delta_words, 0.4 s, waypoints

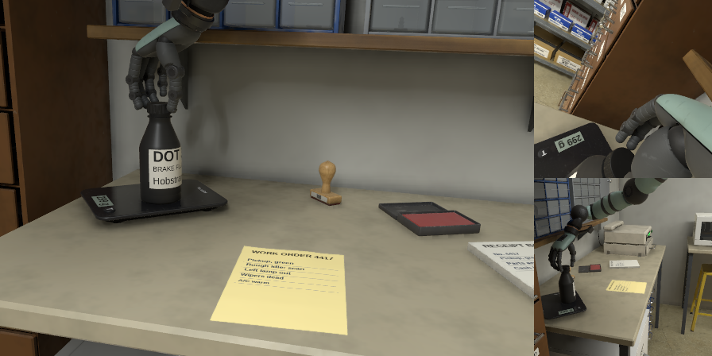R -173 88 791, 0 100 0, -85 0 52, 49, tips 16 15 124, 23 78 126, 5 79 125, -14 78 122, -35 79 109. Base. Camera 1170, 1 25 97, 100 -4 0

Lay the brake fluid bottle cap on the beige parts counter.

R left 2 away 1 cw 27 open 1t500500500i500500500m500500500r500500500l500500500 B500500500
